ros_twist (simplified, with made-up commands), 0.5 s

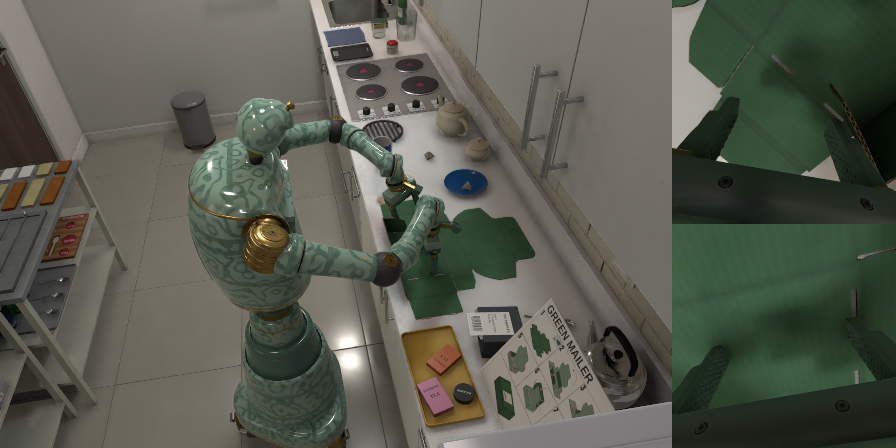R 524 -38 15, 1 0 -100, 0 -100 0, 110. L 500 147 66, 25 0 -97, -87 -44 -23, 80. Base. Camera 161 -1229 1273, 5 75 -66, 99 -14 -8

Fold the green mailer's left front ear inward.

right_twist: {linear: {x: 0.000, y: 0.000, z: 0.000}, angular: {x: 0.00, y: 0.00, z: 0.00}}
right_gripper: {position: 0.110}
left_twist: {linear: {x: -0.069, y: -0.075, z: -0.040}, angular: {x: -0.09, y: 0.37, z: 0.59}}
left_gripper: {position: 0.080}
cmd_vel: {linear: {x: 0.000, y: 0.000}, angular: {z: 0.000}}
